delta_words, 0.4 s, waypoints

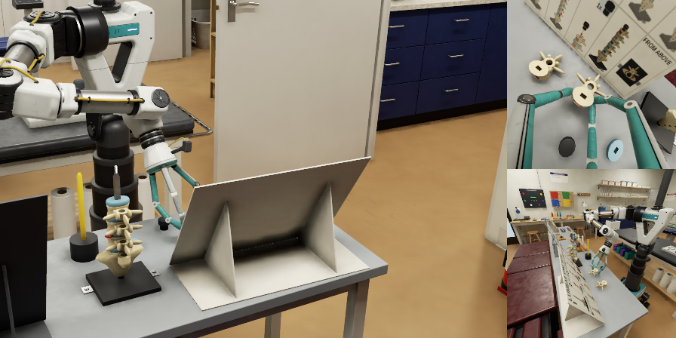R -138 799 1485, 39 82 -42, -73 -1 -68, 29, tips 0 -48 200, 7 4 200, -5 4 200. Base. Camera 849, 1 40 92, 100 -4 0

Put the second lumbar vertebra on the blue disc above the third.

R left 47 up 139 near 84 cw 2 close 14t500513499i496491497m504490497
